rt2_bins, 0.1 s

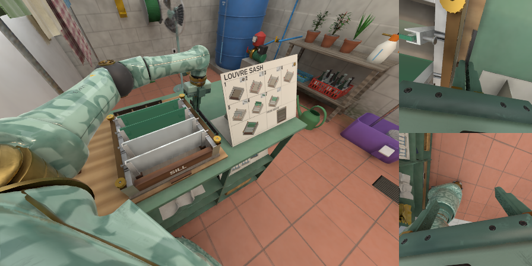R 402 -363 1058, -1 -1 -100, -1 -100 1, 110. L 621 324 846, -7 4 -100, 86 -50 -8, 4. Base. Head 32 49. Camera 190 41 1243, 56 34 -75, 52 -85 0

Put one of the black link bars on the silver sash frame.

0 128 128 128 128 128 128 0 127 128 146 128 128 128 255 128 128 128 128 128
